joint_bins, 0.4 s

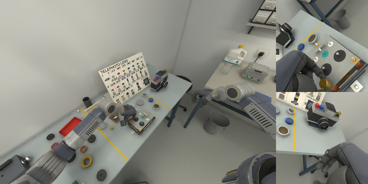R joints 86 73 -87 96 74 -58 -1, 484 -399 191, 0 0 -100, 99 17 0, 21, tips 14 29 124, 23 64 125, 7 65 125, -10 40 66, -21 39 60. L joints 26 39 -67 83 48 -64 -21, 493 -5 74, 0 0 -100, -49 87 0, 8, tips 15 -30 125, 15 -61 125, 7 -44 65, -10 -41 58, -22 -41 52. Torso joints 687. Base. Camera 114 -10 701, 70 -8 -71, -11 -99 0

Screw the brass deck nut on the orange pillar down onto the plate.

128 128 128 128 128 128 128 56 128 128 128 128 128 128 128 128 128 128 128 128 128 128 128 128 128 128 128 128 128 128 41 128 140 130 127 118 129 128 128 131 128 128 130 128 128 129 128 128 128 128
